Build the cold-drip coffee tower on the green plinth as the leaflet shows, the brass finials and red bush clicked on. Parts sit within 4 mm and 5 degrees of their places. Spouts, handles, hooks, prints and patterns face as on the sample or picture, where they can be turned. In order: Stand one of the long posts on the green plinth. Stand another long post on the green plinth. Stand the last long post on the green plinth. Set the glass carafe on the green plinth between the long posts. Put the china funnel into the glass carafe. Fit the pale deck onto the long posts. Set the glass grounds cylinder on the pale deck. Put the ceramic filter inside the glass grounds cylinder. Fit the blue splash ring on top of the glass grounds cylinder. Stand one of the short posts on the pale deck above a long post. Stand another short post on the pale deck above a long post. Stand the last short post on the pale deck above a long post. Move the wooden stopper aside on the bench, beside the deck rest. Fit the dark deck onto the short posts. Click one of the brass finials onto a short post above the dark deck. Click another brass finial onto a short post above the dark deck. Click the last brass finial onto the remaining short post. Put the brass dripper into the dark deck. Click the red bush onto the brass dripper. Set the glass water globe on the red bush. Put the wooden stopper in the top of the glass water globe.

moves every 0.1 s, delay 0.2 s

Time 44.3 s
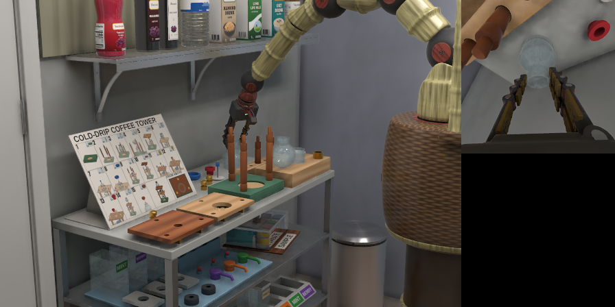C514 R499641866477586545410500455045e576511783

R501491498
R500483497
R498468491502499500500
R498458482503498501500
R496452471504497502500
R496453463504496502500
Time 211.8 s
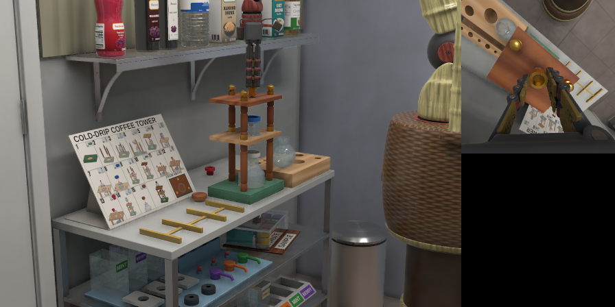C514 R513573782500600501511501401035e598452743

R502510500
R502505500
R502502500
hold
hold
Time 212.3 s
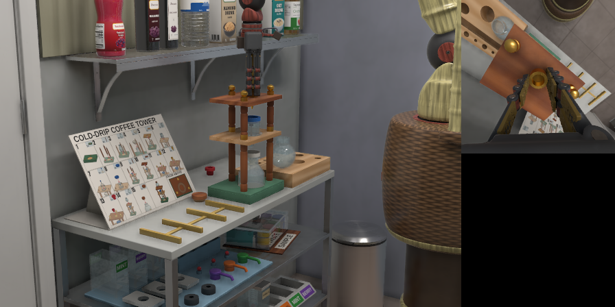C514 R513580782500600501511501401035e595454744

R501499501500500500518
hold
hold
hold
hold
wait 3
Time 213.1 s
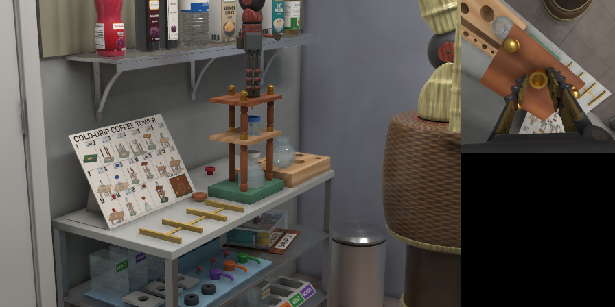C514 R513580782500600501511501401044e595454745

hold
hold
R502491500
R501483502
R499474511500501502500
R497472523499501503500
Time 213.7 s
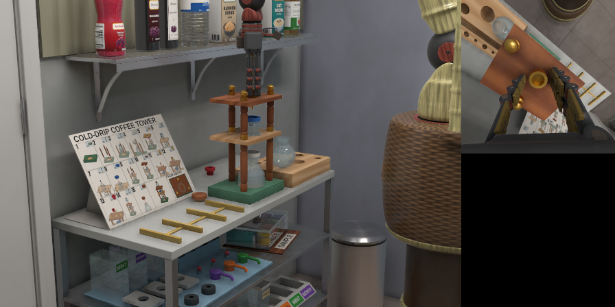C514 R513579782500600501511501401053e595454745

R495476540499502505500
R493485552499503506500
R495494559499504508500
R498501559500504509500
R504510556500504511500
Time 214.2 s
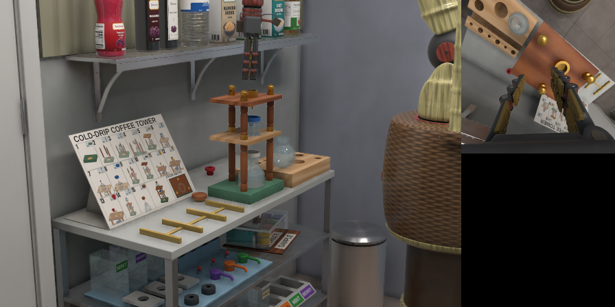C514 R510568800493600500507501400053e598453750

R508519553501505512500
R512531545501505513500
R511542536501504512500
R507551525501504510500
R500555517501503507500
